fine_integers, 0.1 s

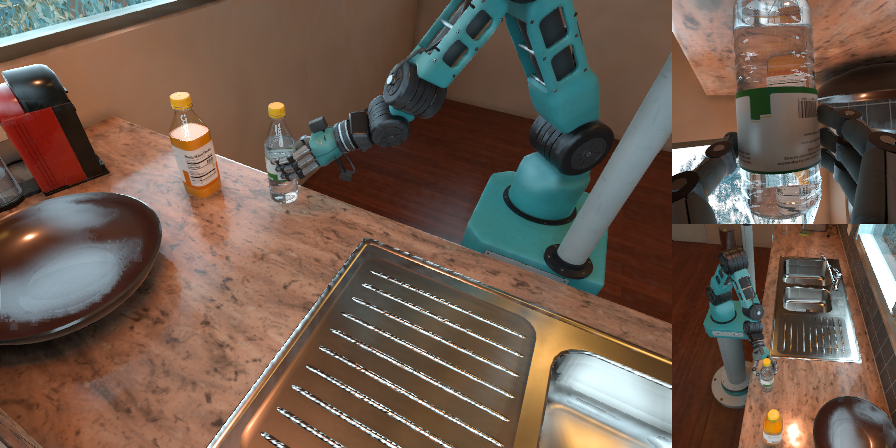R 514 322 134, 82 36 -45, -41 91 0, 53, tips 0 -38 122, 19 29 123, 0 30 123, -19 30 123. Camera 90 864 575, 36 -65 -67, -87 -50 2
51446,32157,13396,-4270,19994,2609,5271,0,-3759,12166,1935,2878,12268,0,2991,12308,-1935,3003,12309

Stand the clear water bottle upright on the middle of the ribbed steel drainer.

50887,32491,13696,-4358,19980,2664,3805,0,-2081,11953,1935,1984,12105,0,2190,12191,-1935,2200,12192
